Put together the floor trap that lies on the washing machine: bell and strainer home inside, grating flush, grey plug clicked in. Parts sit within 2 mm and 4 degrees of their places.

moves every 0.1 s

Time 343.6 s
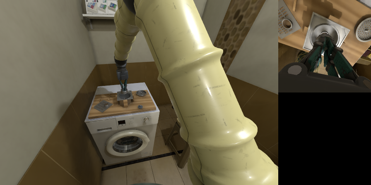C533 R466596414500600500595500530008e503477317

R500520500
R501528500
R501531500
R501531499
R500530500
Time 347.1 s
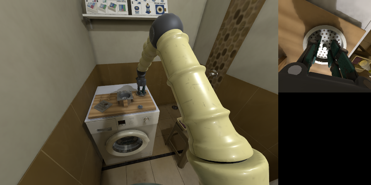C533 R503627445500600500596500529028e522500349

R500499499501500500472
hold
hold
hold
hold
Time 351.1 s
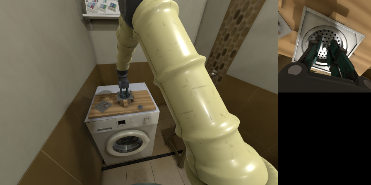C533 R466614414500600500595500530024e501484324

R500498499
R500493499
R500487500
R497477499
R491470497500500500517
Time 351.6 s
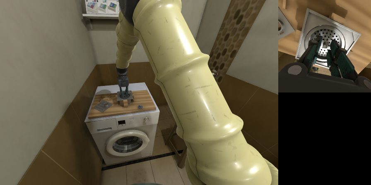C533 R466609414500600500595500530024e502482322

R475474492
R458483488500500499532e488499490
R449494485e491504499
R448499485500500500516e493506503
R449503485e493509507
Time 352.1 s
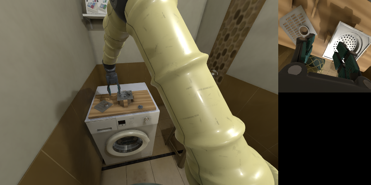C533 R444601407501600500595499530068e497482318

R450507485500500501510e491512509
R461522489e494516516
R475536493e496519521
R488535497e496517517
R496526499e496511510
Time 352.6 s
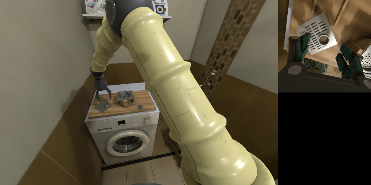C533 R427612402500600500595500530078e493490326

R500513499e498505505
Re500501502
hold
hold
R501507498500500500485
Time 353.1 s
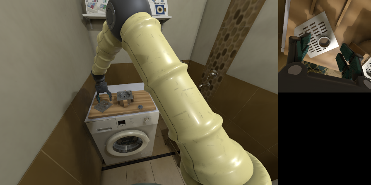C533 R426617402500600500595500530078e492492327

R501515497500500500480
R501520498
R501520499
R501516499
R500510500
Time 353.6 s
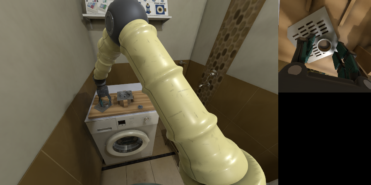C533 R427626401500600500596500530058e490495329

R500505500
hold
R500500499
R500500499500500500460
R500500500500500500460
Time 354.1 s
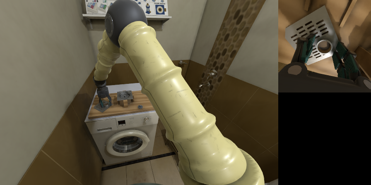C533 R427627401500600500596500530053e490496330

R500500500500500500460
R500500500500500500490
R500499500500500500490
R500499500500500500490
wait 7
R500498499
hold
hold
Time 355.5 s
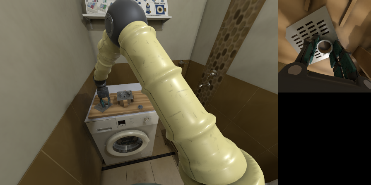C533 R427627401500600500595500530040e490496330

hold
R500493500
R500484500
R500471500
R500460499
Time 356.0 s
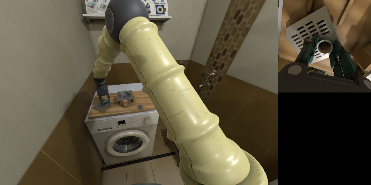C533 R427623401500600500595500530040e491493328

R501451499500501500500
R502449500500504500500
R507459501500513500500
R512474502500523500500e504488487
R514488502500527500500e509493496
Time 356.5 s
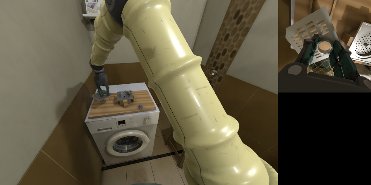C533 R430599402500600500599500511039e495483319

R515496502500528500500e506495498
R515499502500528500500e500496495
R515499502500528500500e505496498
R514499502500527500500e504496498
R516499502500527501500e500496494
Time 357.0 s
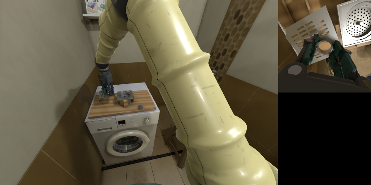C533 R438598403500600500591499459039e498481317

R515499502500528501500e505496497
R514499501501528500500e504496498
R515498502501528500500e499496495
R515499502500528500500e504496498
R515499501500527500500e503497498
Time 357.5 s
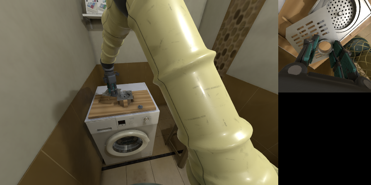C533 R445598404500600500562500421039e499479316

R516499502500527500500e504497498
R515499502500528500500e505497499
R515499502501528500500e499497496
R515499502501528500500e501497496
R514498502501528500500e504497498
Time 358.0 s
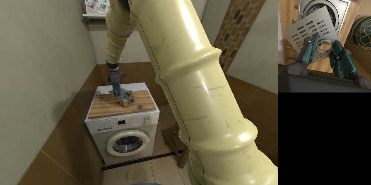C533 R455599405500600500508500400039e501477314

R515498502500527500500
R516498502500527500500e499498496
R514499501501527500500e503498498
R513500501501525500500e499499497
R510505501500519500500e494501499
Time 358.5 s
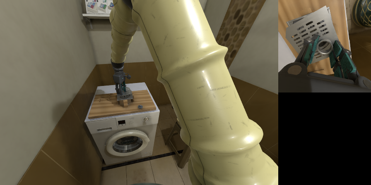C533 R462598407500600500458500409039e501476313

R506509500500511500500
R503507500500505499500
hold
hold
R499498500501500500500
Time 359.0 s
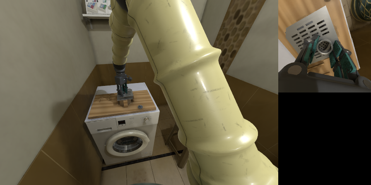C533 R464602407500600500448500414039e499477313

R499499500
hold
hold
hold
R497507502503499498500e498503503
R494514505505499496500e495506505
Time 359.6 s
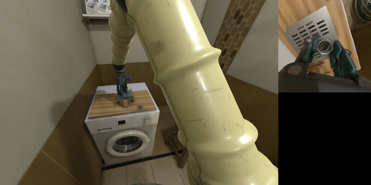C533 R464603407501600502449502414039e499477314

R495515504504499497500e493507504
R497511502502500498500e494505503
R499506499e500502503
R499502498501500500500e505499502
R499500498e508498503
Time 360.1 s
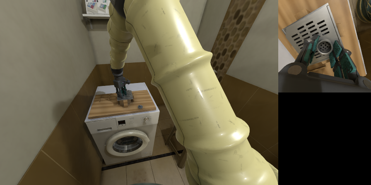C533 R462608408504600505449507414039e498479316

R499500498500500500500e508499504
R499501499499500501500
R500502499498500502500
R501502500497500502500
R501502500498500501500
